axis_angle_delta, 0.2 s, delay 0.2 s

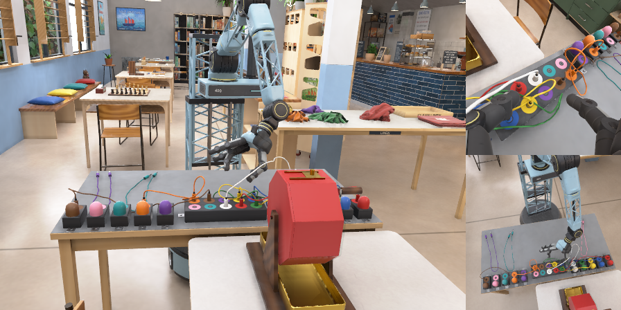R 803 -139 154, 35 -62 -70, -74 -64 19, 74, tips 0 -50 175, 30 125 157, 0 48 178, -30 124 157. Base. Camera 1984 -550 614, -91 29 -31, 30 95 4

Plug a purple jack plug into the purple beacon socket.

position: -5.9 -6.9 0.1; rotation: 0.76 0.20 0.62 14.5; thumb: 0.0 -0.1 0.0; index: 0.0 0.0 0.0; middle: 0.0 0.1 0.0; ring: 0.0 0.1 0.0
base: 0.0 0.0 0.0
